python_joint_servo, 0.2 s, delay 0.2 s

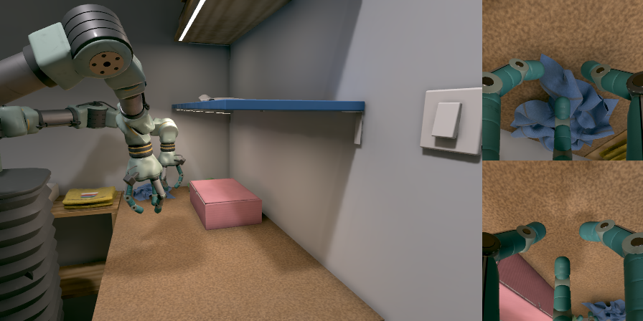R joints 120 19 -127 112 -93 58 127, 470 -54 116, 13 11 -99, -50 86 3, 39, tips 0 -28 147, 24 14 146, -24 14 146. L joints 96 40 -111 63 -105 92 -130, 606 361 60, 0 0 -100, -55 -84 0, 42, tips 0 29 147, 25 -14 147, -25 -15 147. Torso joints 289. Base. Camera 354 -887 385, 42 89 -17, 90 -43 1
right.servo_j([2.088, 0.323, -2.215, 1.950, -1.627, 1.008, 2.220])
right.gripper.move(0.039)
right.move_thumb(0.000, -0.028, 0.147)
right.move_index(0.024, 0.014, 0.146)
right.move_middle(-0.024, 0.014, 0.146)
left.servo_j([1.683, 0.700, -1.943, 1.108, -1.832, 1.600, -2.260])
left.gripper.move(0.042)
left.move_thumb(0.000, 0.029, 0.147)
left.move_index(0.025, -0.014, 0.147)
left.move_middle(-0.025, -0.015, 0.147)
torso.move(0.289)
base.move(0.000, 0.000, 0.000)

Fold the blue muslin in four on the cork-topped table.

right.move_thumb(0.000, -0.027, 0.147)
left.servo_j([1.661, 0.694, -1.963, 1.045, -1.804, 1.579, -2.639])
left.gripper.move(0.043)
left.move_index(0.025, -0.015, 0.147)
left.move_middle(-0.024, -0.014, 0.147)
